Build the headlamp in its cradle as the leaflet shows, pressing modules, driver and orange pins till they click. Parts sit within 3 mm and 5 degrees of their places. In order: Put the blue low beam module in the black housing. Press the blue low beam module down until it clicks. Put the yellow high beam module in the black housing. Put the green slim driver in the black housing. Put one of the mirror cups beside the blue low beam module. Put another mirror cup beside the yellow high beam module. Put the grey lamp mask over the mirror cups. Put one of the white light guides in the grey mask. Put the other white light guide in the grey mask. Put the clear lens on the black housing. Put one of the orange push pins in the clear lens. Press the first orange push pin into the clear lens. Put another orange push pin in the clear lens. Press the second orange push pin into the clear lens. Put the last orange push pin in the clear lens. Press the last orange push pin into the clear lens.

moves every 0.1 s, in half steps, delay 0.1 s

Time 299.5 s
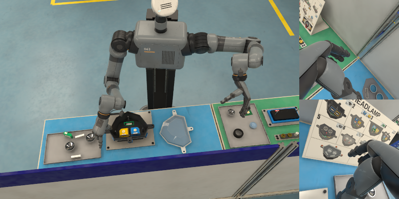C556 R426820414500600500450500414070t517487622i529605624m506544575r487540566e432819511 L589760413443566450418459540096t517513622i529394623m506393625r482393621e637760515

B500500428
B500500432
B500500437
B500500443
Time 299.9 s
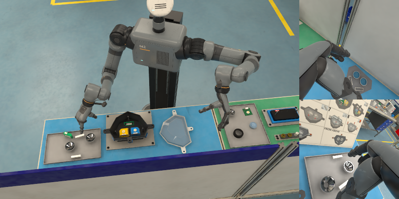C556 R402820434500600500433500426070t517487622i529605624m506544575r487540566e429819529 L562760400434566463428459556096t517513622i529394623m506393625r482393621e630760489

B500500449
B500500454
B500500461
R501498499 L503500500 B500500467
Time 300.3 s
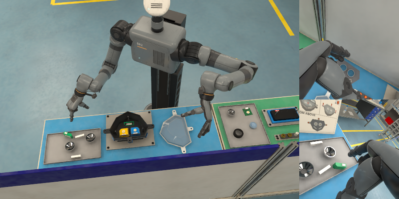C556 R389820451500600500423500436070t517487622i529605624m506544575r487540566e428819541 L542760394430566473437459566096t517513622i529394623m506393625r482393621e622760473

B500500475
R501500499 B500500482
R503500497 L504500502 B500500489
hold
